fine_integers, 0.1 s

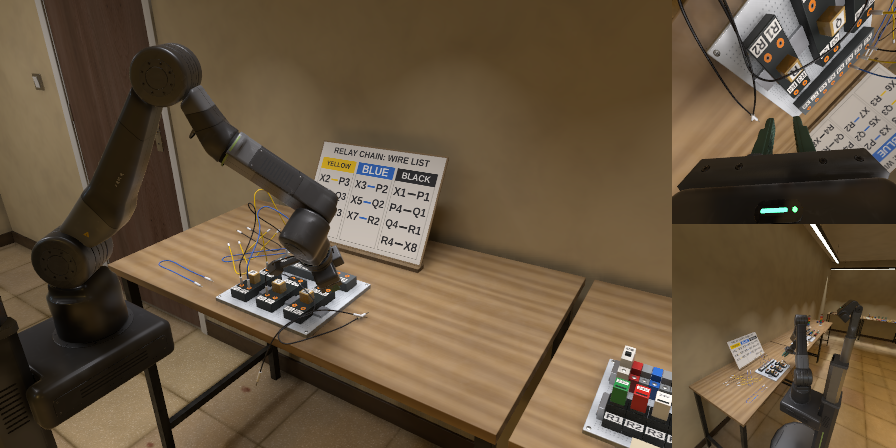R 421 -391 105, 59 20 -78, 44 73 52, 26. Base. Camera -372 -1022 677, 73 56 -39, 59 -80 -5
42093,-39082,10514,8261,24154,5396,2569,0,0,0

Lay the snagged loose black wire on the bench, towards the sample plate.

41635,-39382,10114,11142,22288,4708,2569,1,6,0
